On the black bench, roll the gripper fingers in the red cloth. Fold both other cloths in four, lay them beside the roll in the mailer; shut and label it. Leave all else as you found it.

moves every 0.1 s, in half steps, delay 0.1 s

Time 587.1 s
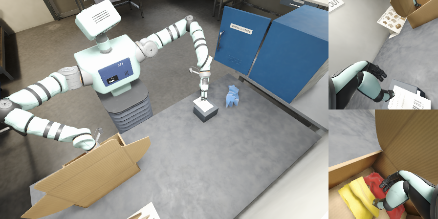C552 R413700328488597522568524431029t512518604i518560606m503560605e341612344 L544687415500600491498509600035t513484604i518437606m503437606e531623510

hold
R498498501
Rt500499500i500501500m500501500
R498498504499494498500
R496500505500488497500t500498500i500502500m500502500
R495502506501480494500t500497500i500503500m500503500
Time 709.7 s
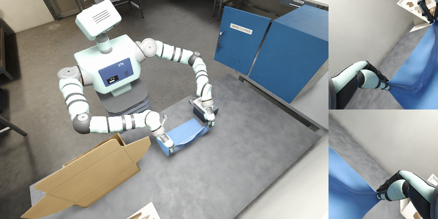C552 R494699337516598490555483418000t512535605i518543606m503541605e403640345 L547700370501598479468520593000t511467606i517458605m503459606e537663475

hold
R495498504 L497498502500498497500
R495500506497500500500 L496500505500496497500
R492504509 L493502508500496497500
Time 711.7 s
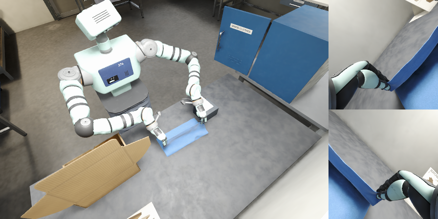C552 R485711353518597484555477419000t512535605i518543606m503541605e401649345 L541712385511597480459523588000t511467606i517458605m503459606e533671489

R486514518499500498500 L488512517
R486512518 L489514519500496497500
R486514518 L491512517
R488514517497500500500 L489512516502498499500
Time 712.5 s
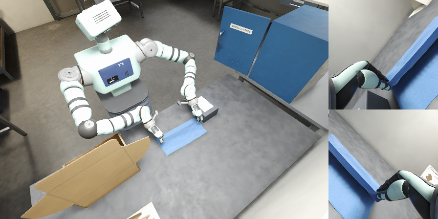C552 R481718359518597483555475420000t512535605i518543606m503541605e402654346 L538718391515597481456524586000t511467606i517458605m503459606e530676494

R492504506 L494502505
hold
R497498502
hold
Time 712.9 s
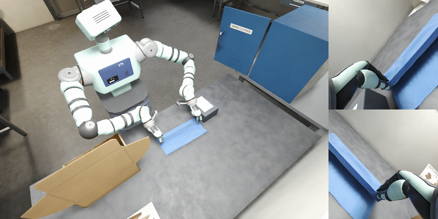C552 R480719360519597482554475420000t512535605i518543606m503541605e402656347 L537720392517597482454524586000t511467606i517458605m503459606e529677494

hold
R497498502497500500500 L497498502
R495498504 L496500505499498498500
R493500508 L495500506
R492502509 L493500508
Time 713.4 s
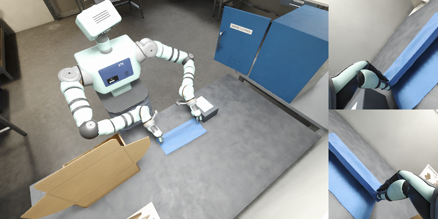C552 R479720361519596481554474420000t512535605i518543606m503541605e402656347 L537720393517597481454525585000t511467606i517458605m503459606e528678495

R492504509499500498500 L493502510
R490506510e502502503 L491506512499500498500
R491508512 L491508512
R491508512499500498500 L491508512
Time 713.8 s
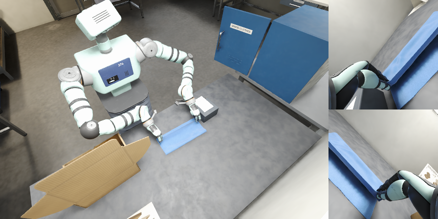C552 R478721363520596480554473420000t512535605i518543606m503541605e402658348 L536722395518596481454526585000t511467606i517458605m503459606e527679497

R490508510 L491508512499498498500
R490508510 L492506509
R492508509 L493506508
R493506508497500500500 L493506508
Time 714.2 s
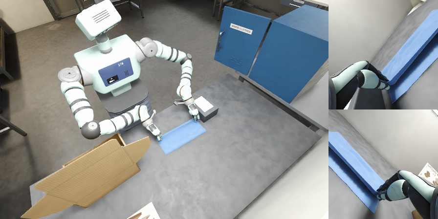C552 R477724365520596480553472420000t512535605i518543606m503541605e402660349 L534724397519596480453526584000t511467606i517458605m503459606e525680499

R494504505 L495504506499500498500
R495502504499500498500
L497498502
hold
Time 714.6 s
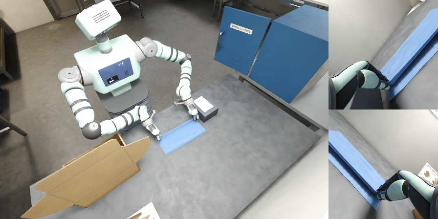C552 R476725366521595479553471421000t512535605i518543606m503541605e402662349 L534725398519596480454527584000t511467606i517458605m503459606e524681500

L498498501
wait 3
Rt502512496i499492497m501497498 Lt502483495i500509496m501504497
R497498502t501508497i500495498m501499499 L497496502t502488497i500506498m501503498
R496498505501500502500t501498499i500506501m500507500 L495498504501500502500t501499498i501497500m500496499
R496498505502502503500t501501499i500501500m500503500 L494498505t501496498i500498500m500500499
R498498507502502503500t502496499i500508499m500508500 L494498505503500500500t501501498i500494500m500494499
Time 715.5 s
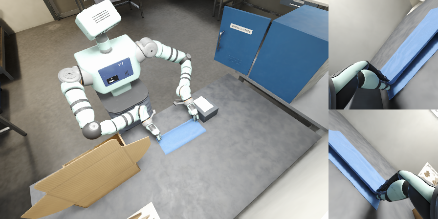C552 R476725367520596479553472420000t511532605i518543606m503543605e402662349 L534726399519596480453526584000t512468606i518457606m503457606e524681501

R496498508502502503500t502500499i500506500m500502500 L492498506504500502500t502498498i500496500m500498500
R493498508502502503500t502494499i500511498m500506500 L492498506504500502500t502503498i500491498m500492500
R494498509504502505500t500498499i500503499m500501500 L492498506505498504500t501502499i500496499m500497500
R496498511506502508500t500493500i500505500m500507500 L490496507508498504500t500507500i500493500m500493500
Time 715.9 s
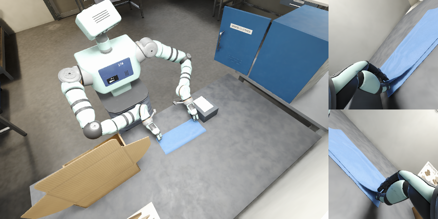C552 R475725368517597481553475419007t513530604i518551605m503549605e403663350 L532726400517597483453523585003t513468604i518452605m503452605e525680500

R493496510509502508500t500496500i500502500m500504500 L490496510508500504500t499505501i500497501m500497500
R491496512509502508500t500494501i500505501m500506500 L490496510509500506500t499508501i500494501m500493500
R491496512509502508500t500497500i500503500e508492501 L490496510509498506500t500504500i500498500m500497500
R493496513506502508500t500496500i500503500m500504500 L490496510508498504500t500505500i500496500m500495500
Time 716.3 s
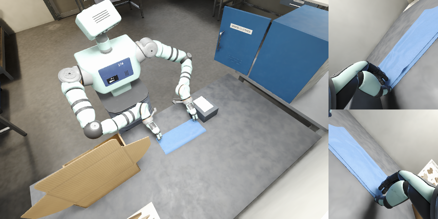C552 R474726371510599487553484417017t513525604i518555605m503554605e404662350 L531726402513599490451516586016t513475604i518446606m503446605e526679500

R493498513504502505500i500502500 L490496513t500502500i500499500m500498500
R490498513 L488496514503500500500t500503500i500497500m500497500
R487498515501500502500t500498500i500502500m500501500 L488496514
R487498515m500501500 L488498514t500502500i500498500
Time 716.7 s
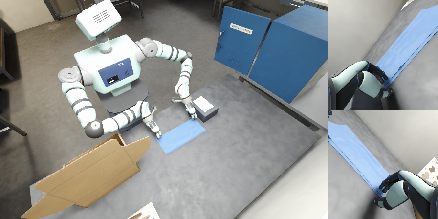C552 R472726374507599489552487416023t513522604i518557605m503557605e404662351 L529726405512599493450512586022t513478604i518444605m503443605e526678502

R489496516m500501500 L488498514t500502500i500498500m500499500
R491496514m500501500 L488494514m500499500
R490494513t500498500i500501500m500502500 L488490514t500502500i500498500m500498500
R491482514 L484482512
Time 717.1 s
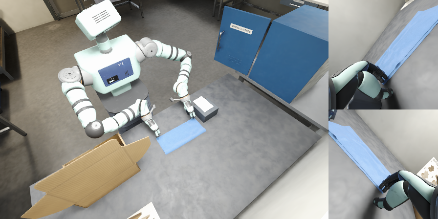C552 R471725377506599489552488416025t513521604i518558605m503558605e404663351 L527726408512599493450512586026t512480604i518441605m503442605e525677504

R494472515i500502500m500502500 L484470509t500502500m500498500e508484504
R496466511 L486464508i500499500e511480501
R499464508500498500500t500498500i500503500m500502500 L489464506
R505460504500494500500e504472492 L492458503498504501500
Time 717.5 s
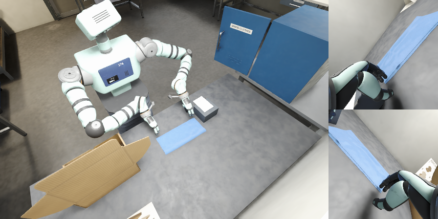C552 R470720380506599489553488416028t513519604i518560605m503560605e405661351 L524720410512599493450512586029t512481604i518440605m503440605e527674505

R510456497503488500500t500496500i500503500m500503500e500464487 L496452501498508504500
R514454492503482500500 L503450500496512505500
R519454488501480502500t500497500i500503500m500503500 L507448500496514505500
R519454485501480502500t500497500 L508446497496514505500
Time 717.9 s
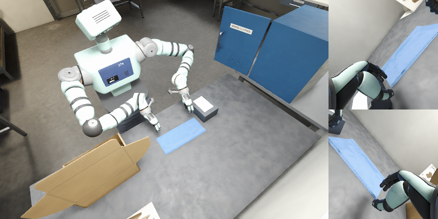C552 R473710379507599491561489422035t512516604i518563605m503563605e405653348 L524710410509599490456513589030t512482604i518440605m503439605e531663507

R517456487501480502500i500502500m500502500 L508450497495514504500
R513466490501486502500 L506460498497510502500
R508478494503492500500 L502474499498506501500
hold
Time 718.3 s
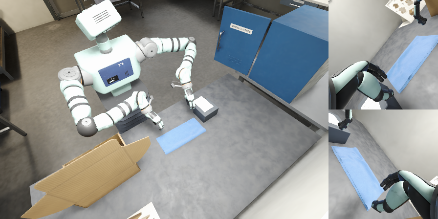C552 R477703376506600493571491430039t512513604i518565605m503565605e403648345 L526701409505599487464514592030t512482604i518440605m503439605e533654509

L498494501
R497496500
hold
R498496501500498500500i500501500m500501500
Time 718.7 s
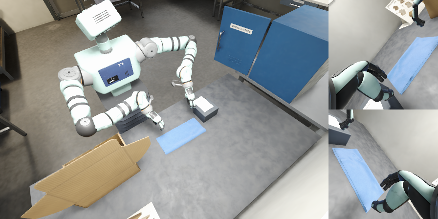C552 R477702376506600494571491430039t512513604i518565605m503565605e402648345 L526700409505599487464514592030t512482604i518440605m503439605e533653509

R501498502500494500500 L498496501
R506500501500490500500t500498500i500502500m500502500 L501494502500502500500
R514502499500480500500 L504492502501504502500
R523504500500472500500t500497500i500502500m500502500 L508490504500506500500i500499500
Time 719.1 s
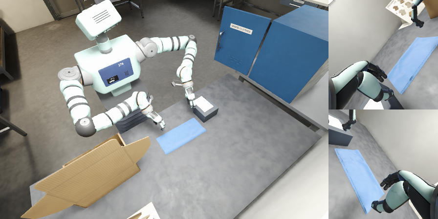C552 R479703376506600495576492435041t512513604i518566605m503567605e402649345 L527700410505599487465514593030t512482604i518440605m503439605e533652509

R526506501501468502500 L509488506500506500500
R526504501501466502500t500497500i500502500m500502500 L509488506501506502500t500501500m500499500
R527504499500466500500i500502500 L511490504502506499500
R527506499501466502500i500502500m500502500 L511490504502506499500
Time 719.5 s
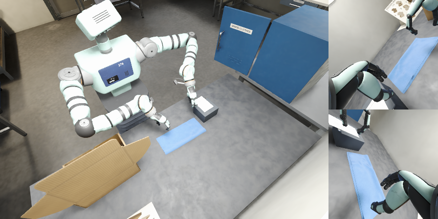C552 R485704376506600496589493456046t512510604i518568605m503569605e401649345 L529698410504599488470513594031t512482604i518439605m503439605e533647510

R526506501501466502500t501498500i500502500m500502500 L509488506500508500500
R526504501501466502500i500502500m500502500 L508488504500508500500
R526504501501466502500t500497500i500503500m500503500e511490504 L510488503502506499500
R527506499501466502500i500502500e516490508 L511488504502506499500
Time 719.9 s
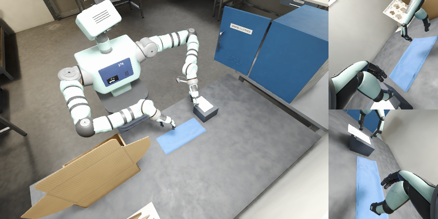C552 R492706376504600498598495480050t513508604i518571605m503571605e403648346 L532696411503599488475512596031t512482604i518439605m503438605e533642511

R527506499500466500500t500497500i500502500m500503500e517494509 L509488506501506502500
R527504499500466500500 L509488506501506502500i500499500
R526508501501466502500t500498500i500502500m500502500 L508488504500506500500
R524512499501468502500i500502500 L511488504500506500500t501501500m500499500
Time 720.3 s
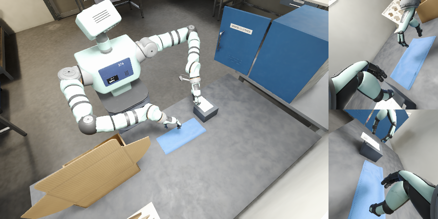C552 R498708376503600500600497507055t513505604i518573605m503574605e408647348 L535694412502599489480511597032t512482604i518438605m503438605e533637511

R526520498500468500500 L511488504502508499500
R526526498500468500500t500499500i500502500m500501500 L509488506502508499500
R525530496498470501500i500501500 L509488506500506500500
R522532496498470501500t500499500 L509488506500506500500
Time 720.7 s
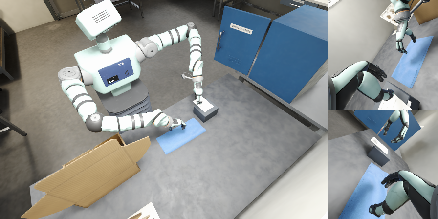C552 R505714375502600501595498530058t513504604i518575605m503575605e414653354 L538692413502599490485510598033t513483604i518438605m503438605e532632512

R519534498497472500500 L508488504500506500500
R516532498497476500500 L508488504500506500500
R509522498500486500500 L509488506503506500500
R501514502 L511488504503506500500t500501500
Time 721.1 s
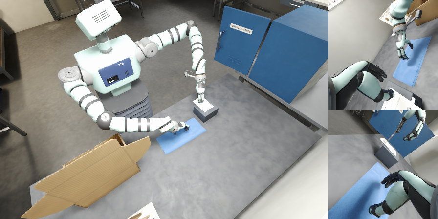C552 R509722375500600501588499548059t513504604i518575605m503575605e419661362 L540691414501599490490510599033t513483604i518438605m503438605e532630512

R497512502 L510488503500508500500
R496512501499500498500 L508488504500508500500
R497512500 L506488505500506500500
R497510500 L508488504500506500500i500499500m500499500
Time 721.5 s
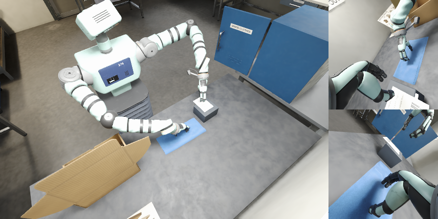C552 R510725375501600501587498549059t513504604i518575605m503575605e420663364 L543689414500600491495509599034t513484604i518438605m503438605e532629512

R496506501 L506490505
R497504502 L502494503502502499500
hold
hold
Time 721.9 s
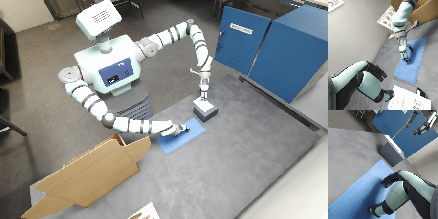C552 R510727375501600501587498549059t513504604i518575605m503575605e420664365 L545688415500600491498509600035t513484604i518437605m503437605e532629512

hold
R498498501
R498500501
R498498501
hold
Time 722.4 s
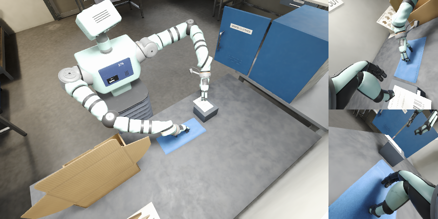C552 R510727375501600501587498549059t513503604i518575605m503575605e420664365 L544688415500600492498508600035t513484604i518437605m503437605e532629512

Rm501501500
Rt500502500i500499500m501500500
Ri500498500m500498500
Rt500504500i500496500m500497500
Rt500505500m500499500
Rt500509500i500495500m500498500
Rt500512500i500493500m500496500
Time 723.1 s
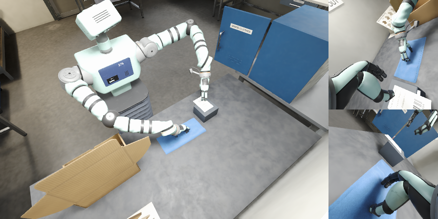C552 R510727375501600501587499549053t513506604i518572605m504573605e420664366 L544688415500600492498508600035t513484604i518437605m503437605e532629512

Rt500511500i500493500m500495500
Rt501509500i500494500m500495500
Rt501507499i500494499m500495499
Ri500496500m500495500
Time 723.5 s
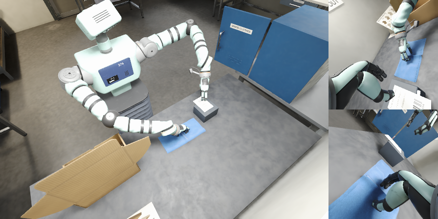C552 R510727375501600501587499549036t513517604i518564605m504569605e420664366 L544688415500600492498508600035t513484604i518437605m503437605e532629512

Rt500505500i500496500m500495500
Rt500503500
Rt500504500i500497500m500496500
Ri500497500m500496500
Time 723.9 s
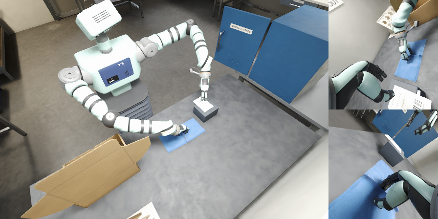C552 R510727375501600501587499549027t513522604i518560605m504564605e420664366 L545688415500600492498508600035t513484604i518437605m503437605e532629512

Rt500504499i500496499
Rt500505499i500496499m500496499
Rt500505499i500496499
Rm500497500
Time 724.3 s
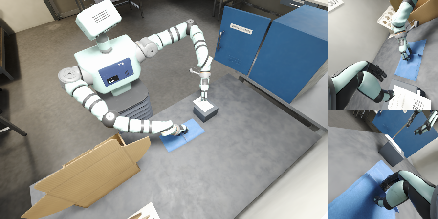C552 R510727375501600501587498549019t513526603i518555604m504559605e420664366 L545688415500600492498508600035t513484604i518437605m503437605e532629512

Rt500503499i500497500m500498500
Rt500503500m500498500
Ri500497500m500498500
Rt500503500m500498500
Ri500497500m500497500
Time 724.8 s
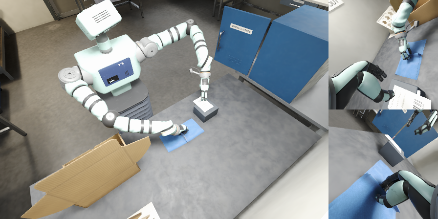C552 R510727375501600501587498549011t514530603i518552604m504556604e420664366 L544688415500600492498508600035t513484604i518437605m503437605e532629512

Rt500503499i500497499
Rt500503499m500498500
Rt500504499i499497499m500498500
hold
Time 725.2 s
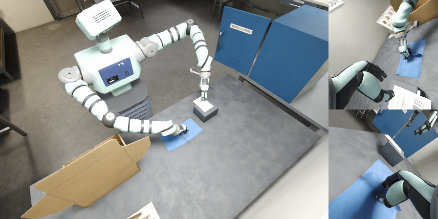C552 R510727375501600501587498549007t513532602i518550604m504553604e420664366 L544688415500600492498508600035t513484604i518437605m503437605e532629512

hold
Ri500497500
Rm500499500
hold
Rt500503499i500497499
Ri500497499m500499499
hold
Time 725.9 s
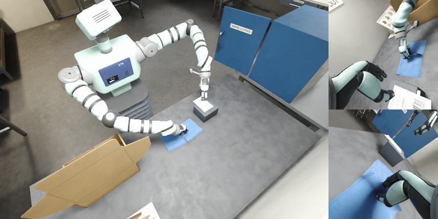C552 R510727375501600501587498549005t513533602i517549604m504552604e420664366 L544688415500600492498508600035t513484604i518437605m503437605e532629512

Rm500499500
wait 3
R496496501
R496492501
R498484501
